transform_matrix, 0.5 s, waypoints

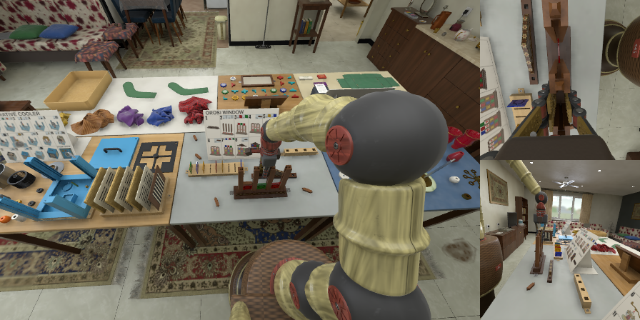R 442 88 192, -1 0 -100, -100 -6 0, 15. Base. Camera 1 195 915, 58 1 -81, 1 -100 0
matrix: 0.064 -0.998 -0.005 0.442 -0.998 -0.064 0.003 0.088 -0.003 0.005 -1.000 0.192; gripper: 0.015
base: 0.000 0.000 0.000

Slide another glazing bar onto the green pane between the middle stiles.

matrix: 0.064 -0.998 0.002 0.442 -0.998 -0.064 0.004 0.088 -0.004 -0.002 -1.000 0.127; gripper: 0.000
